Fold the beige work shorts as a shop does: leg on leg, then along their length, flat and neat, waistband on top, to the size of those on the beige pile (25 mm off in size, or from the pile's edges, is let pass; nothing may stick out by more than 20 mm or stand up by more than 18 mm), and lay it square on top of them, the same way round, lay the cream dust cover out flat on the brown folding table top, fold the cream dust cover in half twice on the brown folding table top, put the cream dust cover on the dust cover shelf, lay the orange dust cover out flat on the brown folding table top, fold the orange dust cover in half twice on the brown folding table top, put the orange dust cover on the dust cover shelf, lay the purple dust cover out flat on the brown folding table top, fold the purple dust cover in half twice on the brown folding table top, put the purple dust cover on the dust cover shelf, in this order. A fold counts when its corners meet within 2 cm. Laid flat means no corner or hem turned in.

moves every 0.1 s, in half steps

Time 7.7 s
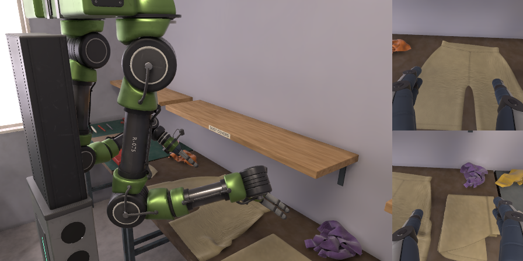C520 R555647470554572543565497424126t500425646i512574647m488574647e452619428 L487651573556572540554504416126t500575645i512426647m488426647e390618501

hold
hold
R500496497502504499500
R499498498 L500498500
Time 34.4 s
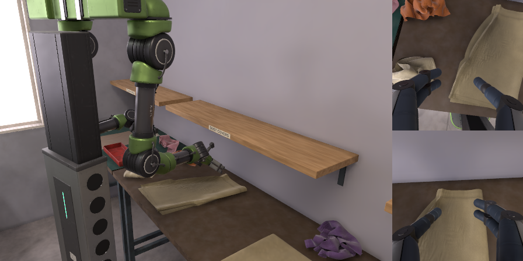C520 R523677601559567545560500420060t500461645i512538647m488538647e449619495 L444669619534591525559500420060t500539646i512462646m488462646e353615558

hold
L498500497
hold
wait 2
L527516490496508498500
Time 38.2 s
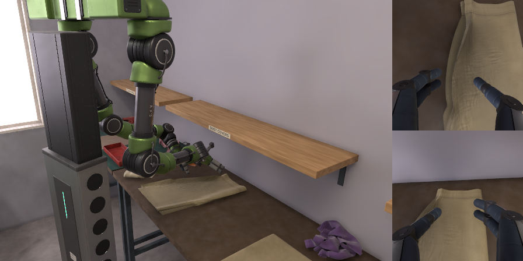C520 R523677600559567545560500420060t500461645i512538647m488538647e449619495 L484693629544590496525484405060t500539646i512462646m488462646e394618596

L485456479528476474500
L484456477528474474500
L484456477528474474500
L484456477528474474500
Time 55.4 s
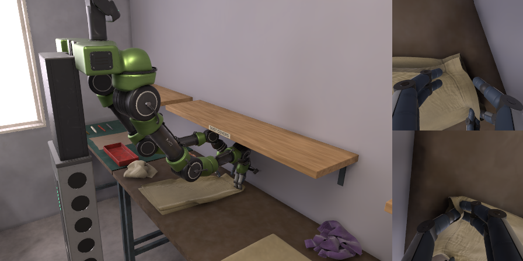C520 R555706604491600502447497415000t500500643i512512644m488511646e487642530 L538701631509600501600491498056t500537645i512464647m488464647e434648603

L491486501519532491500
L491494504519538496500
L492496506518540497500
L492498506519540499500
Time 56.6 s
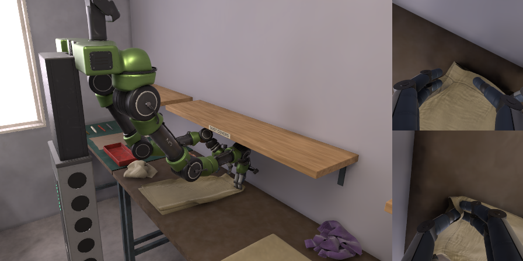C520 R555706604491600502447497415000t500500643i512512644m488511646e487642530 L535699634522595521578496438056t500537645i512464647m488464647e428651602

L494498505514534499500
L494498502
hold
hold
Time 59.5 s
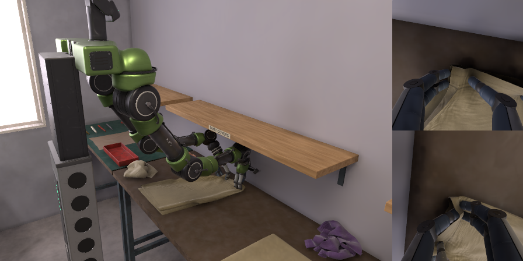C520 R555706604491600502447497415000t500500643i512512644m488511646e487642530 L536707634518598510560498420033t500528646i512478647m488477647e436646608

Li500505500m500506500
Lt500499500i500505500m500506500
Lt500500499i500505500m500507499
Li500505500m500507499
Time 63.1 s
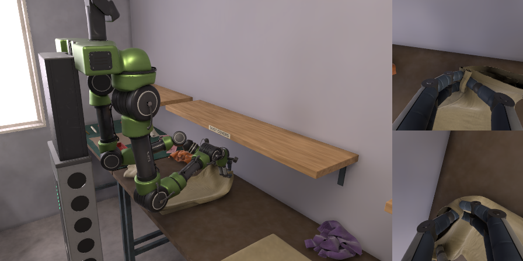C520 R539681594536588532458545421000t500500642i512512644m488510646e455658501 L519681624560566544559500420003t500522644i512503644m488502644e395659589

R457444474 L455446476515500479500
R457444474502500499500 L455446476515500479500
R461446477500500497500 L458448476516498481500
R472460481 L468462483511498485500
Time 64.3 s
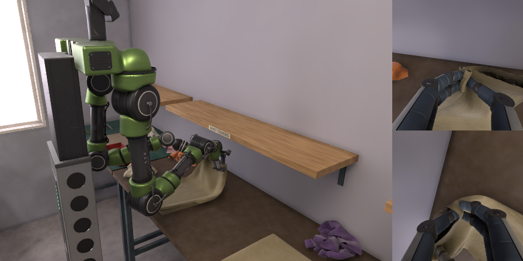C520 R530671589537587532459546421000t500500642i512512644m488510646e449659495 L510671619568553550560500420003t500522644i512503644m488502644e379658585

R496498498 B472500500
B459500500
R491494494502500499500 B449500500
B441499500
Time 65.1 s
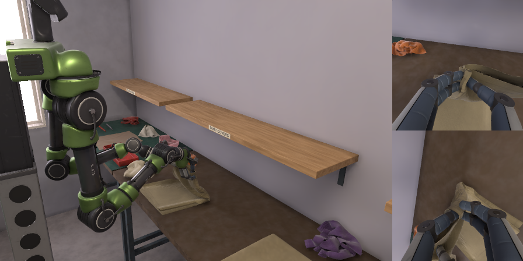C520 R491670566537587533459547422000t500500642i512512644m488510646e413659474 L471670596568553551560500420003t500522644i512503644m488502644e343658564

B454500500
B464500500
B477500500
B490500500
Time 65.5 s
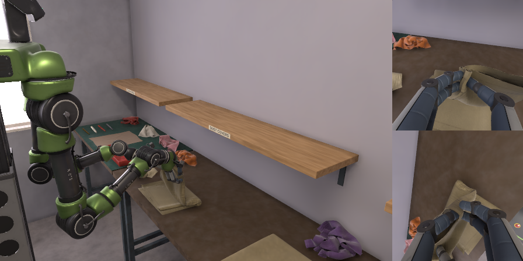C520 R479670559538587533459547422000t500500642i512512644m488510646e399659466 L458670589568553551560500420003t500522644i512503644m488502644e329658556

hold
hold
hold
hold
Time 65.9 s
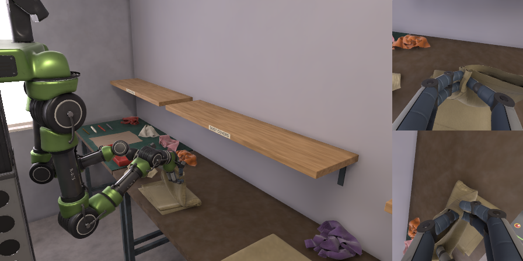C520 R480671560537587532459547422000t500500642i512512644m488510646e399659466 L460671590568553551560500420003t500522644i512503644m488502644e329658555

hold
hold
hold
hold
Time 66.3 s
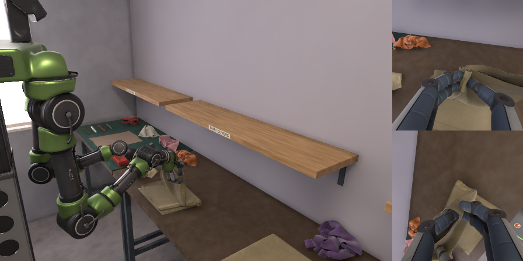C520 R479670560537587532459547422000t500500642i512512644m488510646e399659466 L459670589568553551560500420003t500522644i512503644m488502644e329658555

hold
hold
hold
R483512490499498498500 L482512489502500499500
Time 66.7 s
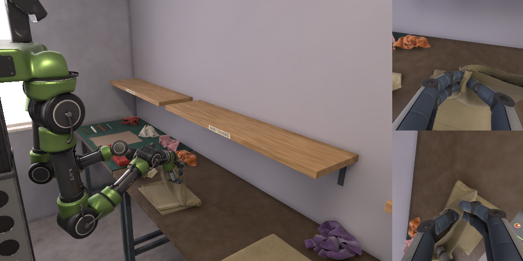C520 R480670560537587532459547422000t500500642i512512644m488510646e399659466 L459671589568553551560500420003t500522644i512503644m488502644e329658555

R469526481499496498500 L468526479
R456538473499494498500 L456538473502500499500
R450542469499494498500 L450540469
R449544468497494500500 L448542469502500496500
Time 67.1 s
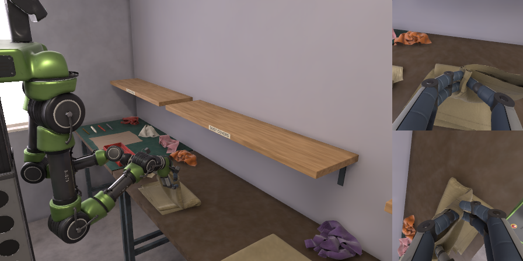C520 R473676556537587533461546420000t500500642i512512644m488510646e394659460 L453676585568552551560500420003t500522644i512503644m488502644e321657554

R450544469496494498500 L449542470
R450544469496494498500 L449542470
R450544469 L450542469503500498500
R452544471497494500500 L452544471502500499500
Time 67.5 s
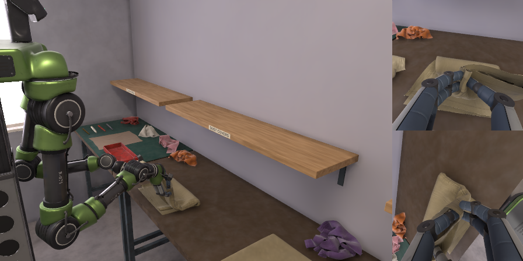C520 R466683551537587532464545418000t500500642i512512644m488510646e388658452 L446683581569550552560500420003t500522644i512503644m488502644e312654554

R456544473497494500500 L456546473500500500500
R460546475496494501500 L458546476498500501500
R461548477496494501500 L462546478
R464546477496494501500 L462546478498500504500
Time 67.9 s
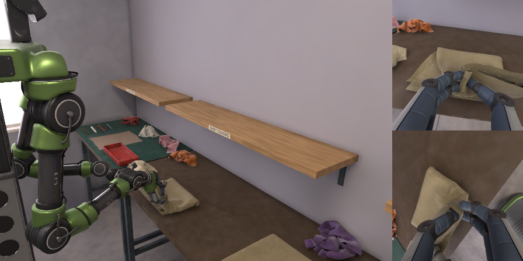C520 R459691548536588531467543416000t500500642i512511644m488510646e384657446 L439690577569551551560500420003t500522644i512503644m488502644e305652555

R462548475496494501500 L462546478
R461546477496494501500 L461546477498500504500
R464546477496494501500 L462546478
R473532483 L471534484
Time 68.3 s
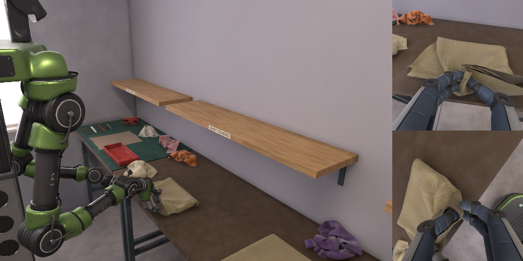C520 R454698544535589530469541414000t500500642i512511644m488510646e382655441 L434697574568552551560500420002t500522644i512503644m488502644e301650557

R485518489498498501500
hold
hold
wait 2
R499502498498500501500t500517490m500482492 L498502501498500501500
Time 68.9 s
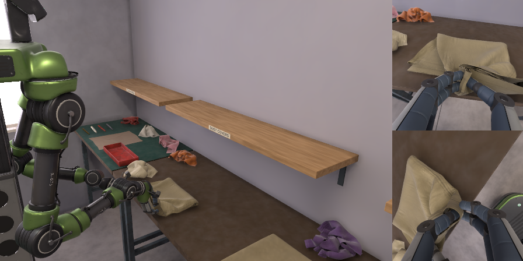C520 R452699543534589530469541414000t500500642i512511644m488510646e381654439 L432699573568553551560500420002t500522644i512503644m488502644e300649558

R499504498498500504500t500504496i500499499m500492496 L498504501498500504500t500488496i500501498m500501498
R499506498496500505500t500480503i500515503m500512500 L497506500496500505500t500504500i500477503m500480502
R496506498496500505500t500467503i500525503m500519500 L496504498496500505500t500516502i500462503m500467503
R484504492496498508500t500462503i500525503m500529501 L488496497495500506500t500519502i500464502m500462501
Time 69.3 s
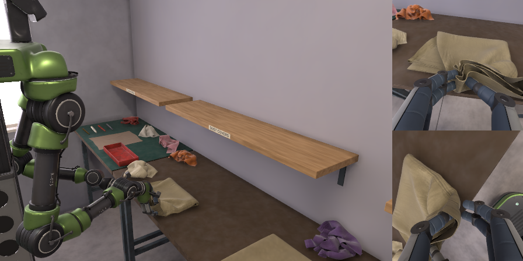C520 R452700543532590529469539413019t500485645i512523646m488518646e381655440 L432700573567555550559500420023t500526644i512485647m488486646e300650558

R471502484494498509500t500476501i500515501m500521501 L478488494495500506500i500476500m500476501
R461500477493496510500m500512500 L471482491495500506500t500506500i500490499m500488499
R456498473493496510500m500504500 L465480489495500506500
R456498473493496510500 L465478489496500508500
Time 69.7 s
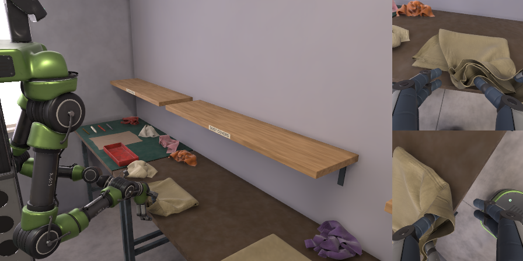C520 R447701540527593526468534412060t500461646i512537647m488538647e380654437 L428698572565558548559500420060t500539645i512462647m488463647e297648558

R458496473493496507500 L464476491496498508500
R476480478492490499500 L473466507495498506500
R497458482492484489500 L482456523495500506500
R515442487491480481500 L490446534495500506500
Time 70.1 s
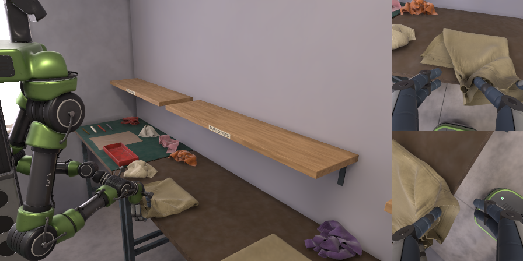C520 R442698536526594523472530409060t500461646i512538647m488538647e379652433 L423693572563562547560500420060t500539645i512462646m488462646e293646556

R522436486491478477500 L494442539495500506500
R525432487491476474500 L495440541495500506500
R529432489491476474500 L496440542495500506500
R539436499488474474500 L506444545495500506500
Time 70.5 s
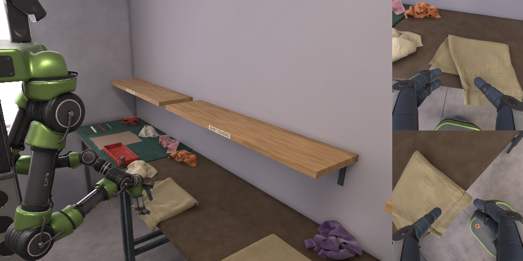C520 R446688534535591523487529405060t500461646i512538647m488538647e377652434 L422685578560566545560500420060t500539645i512462646m488462646e294646547

R553442511487472475500 L516448550496500508500
R560446521484472475500 L524452554
R566448526484470475500 L531454557496500505500
R567448528482470476500 L531456557495500506500
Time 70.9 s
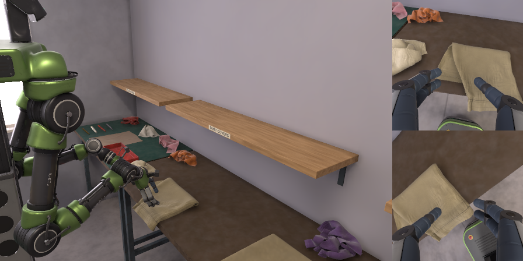C520 R455679537544587522506521402060t500461646i512538647m488538647e380655442 L425677586558569543560500420060t500539645i512462646m488462646e304650543

R567448528484470477500 L531454557495500506500
R566448526482470476500 L530452555496500508500
R565448525484470475500 L530452555497500507500
R565448525484470475500 L529454553497500507500
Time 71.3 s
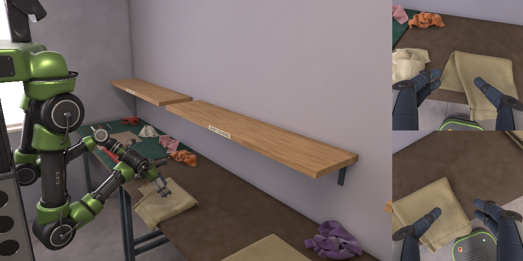C520 R466671541551583522524510403060t500461646i512538647m488538647e387658453 L430670595556572541560500420060t500539645i512462646m488462646e317655545

R561450523485470476500 L525456551496500505500
R545464517488478484500 L517468537
R524478510 L511480522
hold
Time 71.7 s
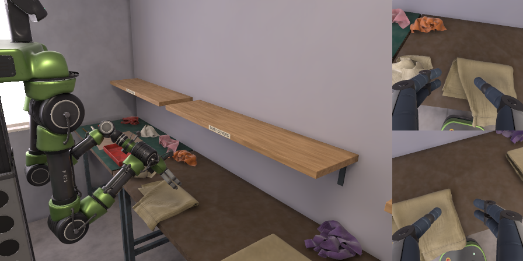C520 R474665544557579523537501407060t500461646i512538647m488538647e394659460 L434665601554574540559500420060t500539645i512462646m488462646e327657549

hold
hold
hold
hold
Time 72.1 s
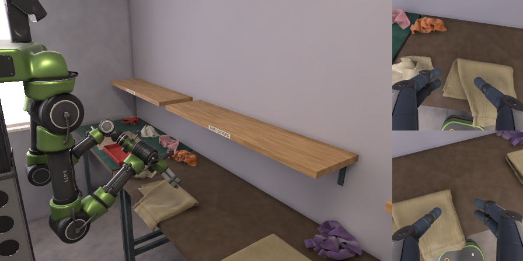C520 R474665544557579523537500407060t500461646i512538647m488538647e394659461 L434664602554574540559500420060t500539645i512462646m488462646e328658549

hold
L499500498
L499500498
hold
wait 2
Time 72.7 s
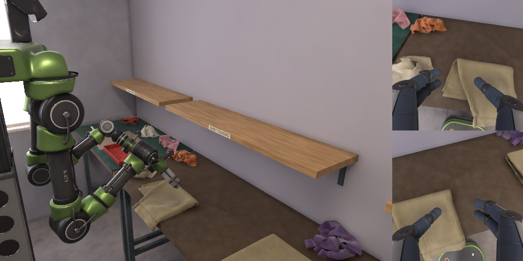C520 R474665544557579523537500407060t500461646i512538647m488538647e394659461 L434664602554574540560500420060t500539645i512462646m488462646e328658550

B502506495
B505517487
L497500502498500501500 B510529478
B514539471
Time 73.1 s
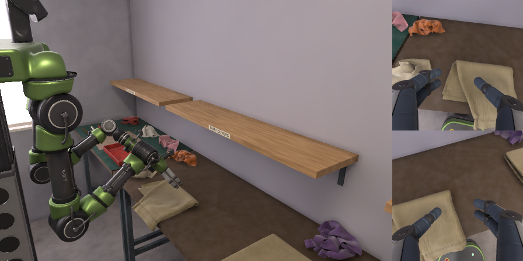C520 R474665545558579522534501406060t500461646i512538647m488538647e391659466 L437664604555574539557501418060t500539645i512462646m488462646e328658557

B517548464
B519555458
B521559454
B522561453
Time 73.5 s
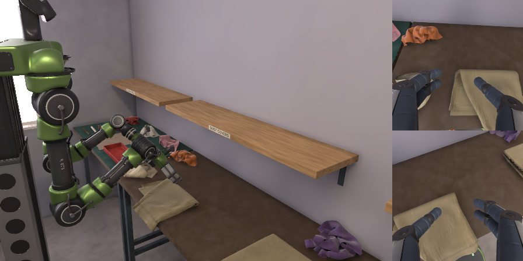C520 R475665555560579514523500403060t500461646i512538647m488538647e383659485 L444664618559574531546500411060t500539645i512462646m488462646e331658583

B522561453
B522559455
B520554459
L500498497 B516546464
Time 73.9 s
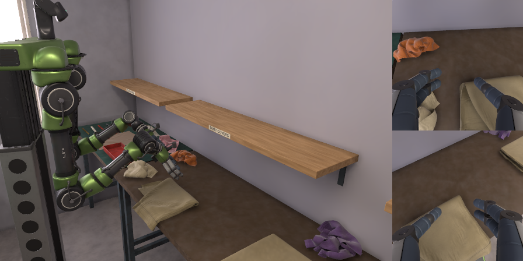C520 R477665565561579506509500400060t500461646i512538647m488538647e377659507 L455664632563575523534500406060t500539645i512462646m488462646e339658612

B513537471
B509527479
B505515488
hold
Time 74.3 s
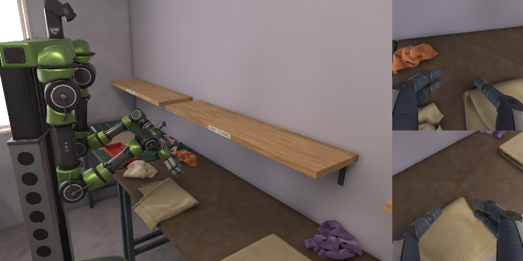C520 R479665569561579502503500400060t500461646i512538647m488538647e374659518 L461665637564575518528500404060t500539645i512462646m488462646e344658625

hold
hold
hold
hold
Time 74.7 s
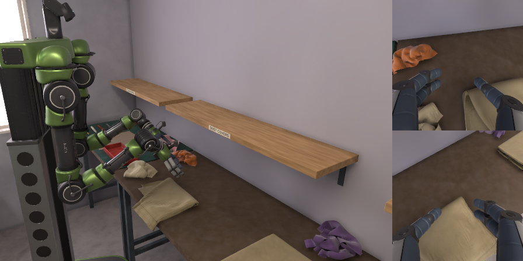C520 R479665568561579502503500400060t500461646i512538647m488538647e374659518 L461664636564574519528500404060t500539645i512462646m488462646e344658625

hold
hold
Re496492498 Le494492499
R498500497e492484496 L498500497e492484499
